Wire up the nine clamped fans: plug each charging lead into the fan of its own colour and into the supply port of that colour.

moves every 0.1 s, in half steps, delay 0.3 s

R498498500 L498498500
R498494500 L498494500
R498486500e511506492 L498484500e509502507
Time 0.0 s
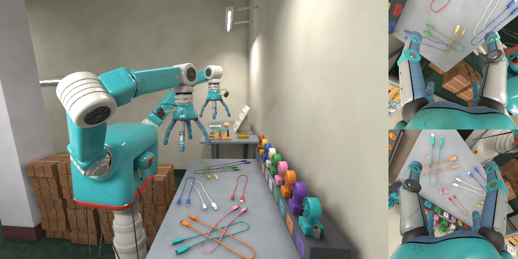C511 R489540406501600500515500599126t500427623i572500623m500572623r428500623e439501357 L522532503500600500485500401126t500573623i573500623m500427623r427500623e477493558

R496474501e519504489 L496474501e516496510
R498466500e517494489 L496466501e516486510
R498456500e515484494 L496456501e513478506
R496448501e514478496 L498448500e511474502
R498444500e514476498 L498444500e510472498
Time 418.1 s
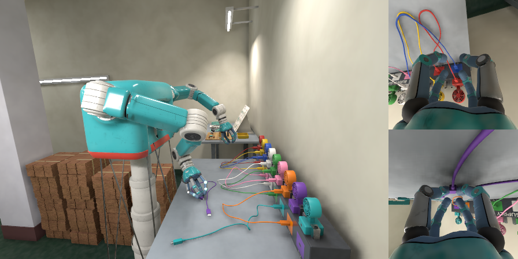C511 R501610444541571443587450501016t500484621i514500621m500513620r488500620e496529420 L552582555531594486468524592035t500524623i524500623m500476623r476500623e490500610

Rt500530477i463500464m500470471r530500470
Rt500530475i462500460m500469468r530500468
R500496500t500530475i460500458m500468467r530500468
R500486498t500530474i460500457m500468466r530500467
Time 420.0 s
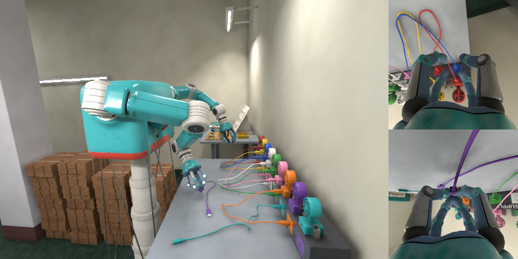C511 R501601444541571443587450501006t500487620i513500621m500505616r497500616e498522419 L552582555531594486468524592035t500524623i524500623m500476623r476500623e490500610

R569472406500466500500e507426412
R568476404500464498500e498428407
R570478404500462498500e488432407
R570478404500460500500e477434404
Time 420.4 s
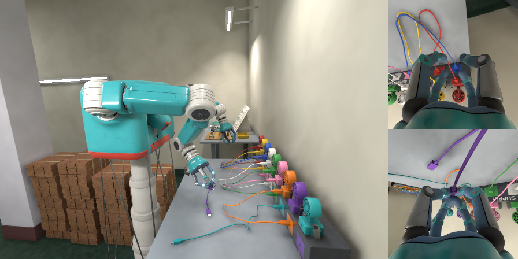C511 R514592427554571454584450521006t500487620i513500621m500505616r497500616e502505401 L552582555531594486468524592035t500524623i524500623m500476623r476500623e490500610

R571476406500460500500e463452382
R573476406500462500500e444482360
R577484409500464500500e434502367
R584488419500466498500e436510393
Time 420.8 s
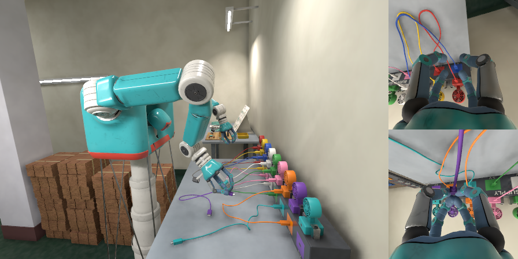C511 R530587406565571472574450545006t500487620i513500621m500505616r497500616e497491379 L552582555531594486468524592035t500524623i524500623m500476623r476500623e490500610

R591498442500470498500
R590510466500476498500
R577508484502484500500
R554504493
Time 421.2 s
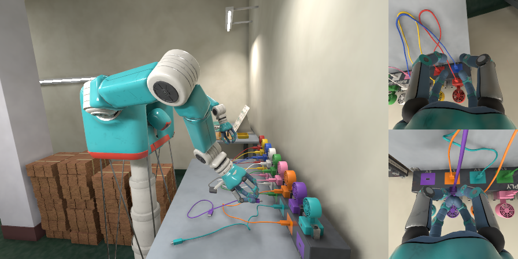C511 R545585391570571487562450560006t500487620i513500621m500505616r497500616e487492359 L552582555531594486468524592035t500524623i524500623m500476623r476500623e490500610

R526500499
R506498499
hold
hold
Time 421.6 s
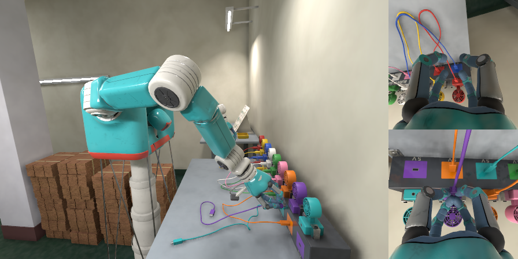C511 R560587387570571494556450566006t500487620i513500621m500505616r497500616e487495359 L552582555531594486468524592035t500524623i524500623m500476623r476500623e490501610

Rt500531474i459501452
hold
hold
hold
